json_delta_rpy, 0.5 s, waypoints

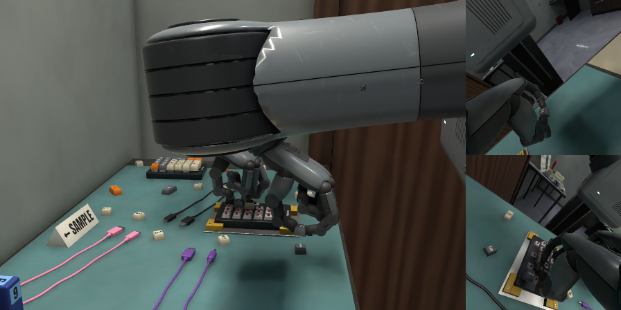R 460 -134 38, 0 2 -100, -100 3 0, 10, tips 17 28 107, 25 64 109, 6 44 68, -13 42 61. L 322 13 53, 0 1 -100, 100 3 0, 4, tips 17 -31 107, 25 -59 109, 6 -44 66, -13 -41 59. Camera 243 672 348, 26 -93 -26, -96 -27 0

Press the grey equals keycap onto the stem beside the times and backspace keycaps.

{"right": {"position": {"x": 13.8, "y": 5.7, "z": -2.0}, "grip": 0.09, "thumb": {"thumb_x": 0.0, "thumb_y": 1.0, "thumb_z": 0.0}, "index": {"index_x": -0.1, "index_y": 0.1, "index_z": 0.0}, "middle": {"middle_x": 0.0, "middle_y": -0.2, "middle_z": 7.0}, "ring": {"ring_x": 0.1, "ring_y": -0.9, "ring_z": 5.8}}, "left": {"position": {"x": 26.0, "y": -23.3, "z": 4.2}, "rotation": {"roll": -0.2, "pitch": -0.2, "yaw": 32.0}, "grip": 0.00, "thumb": {"thumb_x": 1.2, "thumb_y": -3.1, "thumb_z": -0.5}, "index": {"index_x": 0.0, "index_y": 3.8, "index_z": -1.2}, "middle": {"middle_x": 0.0, "middle_y": 0.0, "middle_z": -0.1}, "ring": {"ring_x": 0.1, "ring_y": -0.1, "ring_z": 0.0}}}
